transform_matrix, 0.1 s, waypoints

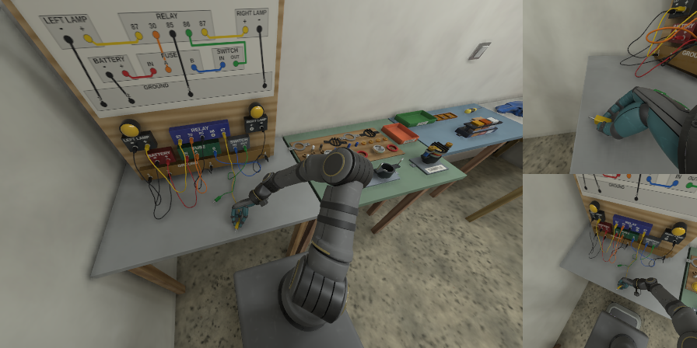R 354 145 11, -59 33 -74, 49 87 0, 2, tips 14 29 105, 13 50 105, 6 37 54. Base. Head -15 48. Camera 16 138 669, 65 -17 -74, -26 -97 0
matrix: -0.645 0.488 -0.588 0.354 0.362 0.873 0.328 0.145 0.673 -0.001 -0.740 0.011; gripper: 0.002; thumb: 0.014 0.029 0.105; index: 0.013 0.050 0.105; middle: 0.006 0.037 0.054
base: 0.000 0.000 0.000
head: -0.260 0.839

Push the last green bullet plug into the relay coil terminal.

matrix: -0.645 0.489 -0.588 0.354 0.362 0.872 0.328 0.146 0.673 -0.001 -0.740 0.011; gripper: 0.003; thumb: 0.014 0.028 0.105; index: 0.014 0.051 0.105; middle: 0.006 0.037 0.055
head: -0.247 0.834
